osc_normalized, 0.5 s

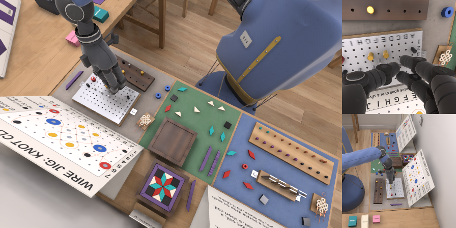R 759 -86 88, 4 25 -97, -41 89 21, 0, tips 0 -10 177, 15 10 179, -15 6 177. Base. Camera 757 255 634, -22 -26 -94, -86 50 6

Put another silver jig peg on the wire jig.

[0.324, -0.044, -0.169, 0.004, 0.001, -0.277, 1.00, 0.000, 0.000, 0.000, 0.000, 0.000, 0.000, 0.000, 0.000, 0.000, 0.000, 0.000, 0.000]
